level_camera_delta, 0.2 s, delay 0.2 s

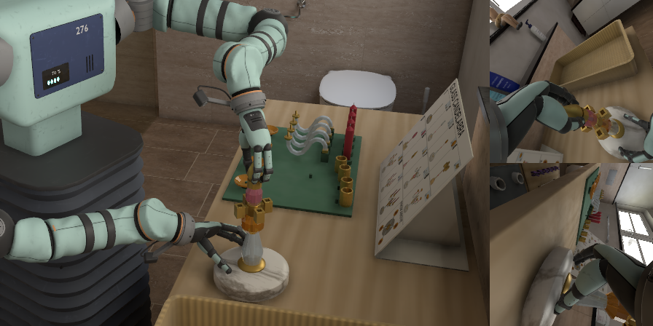R 0 782 1038, 74 59 -32, 45 -8 89, 79, tips 3 -6 103, 13 87 104, 3 85 105. L 32 578 1020, 0 100 1, -47 -1 88, 20, tips 14 -23 104, 21 -55 105, 6 -56 105. Base. Camera 818, 1 48 88, 100 -2 0

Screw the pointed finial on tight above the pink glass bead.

R500507499500500501499t510499501i505498501m500500500 L500500500499573501485t501484495i499508498m500509496 B500500500
